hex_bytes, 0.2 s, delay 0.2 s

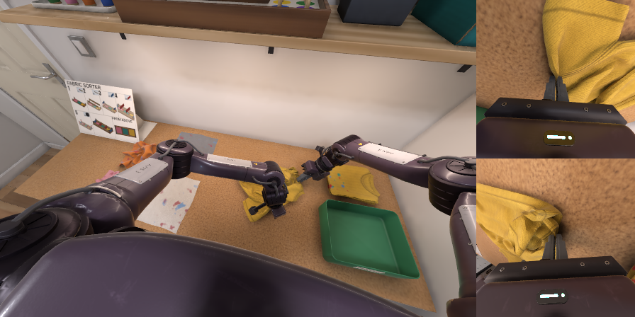R 299 682 369, -43 91 -1, 91 43 1, 3. L 154 696 237, 17 98 12, -36 -5 93, 2. Base. Camera 711, 0 81 59, 100 0 0

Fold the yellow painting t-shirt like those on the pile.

800800800800800800FA7802810801800800800FC7800800800
